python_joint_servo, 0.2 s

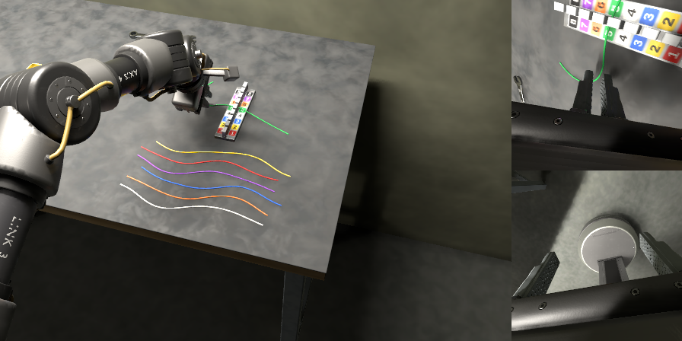R joints 131 0 -106 96 -69 39 -172, 458 1 991, 0 0 -100, 0 -100 0, 110. L joints -55 133 2 55 -28 25 67, 598 778 882, 35 35 -87, -61 -61 -50, 12. Torso joints 578. Camera 308 15 1602, 30 57 -77, 87 -49 -1
right.servo_j([2.287, 0.002, -1.851, 1.681, -1.205, 0.681, -3.009])
right.gripper.move(0.110)
left.servo_j([-0.958, 2.315, 0.031, 0.958, -0.481, 0.432, 1.167])
left.gripper.move(0.012)
torso.move(0.578)

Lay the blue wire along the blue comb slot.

right.servo_j([2.286, 0.000, -1.853, 1.677, -1.205, 0.682, -3.011])
left.servo_j([-0.824, 2.316, -0.016, 1.078, -0.552, 0.446, 1.137])
